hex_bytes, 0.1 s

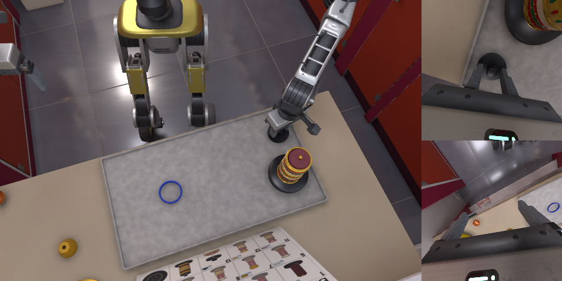R -452 647 417, 0 100 0, 100 0 4, 110. L 220 884 416, 0 100 0, -87 0 -50, 37. Base. Camera 1738, 1 92 39, 100 -1 0

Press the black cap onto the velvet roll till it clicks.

800800800800800800000801800806800800800A98800800800
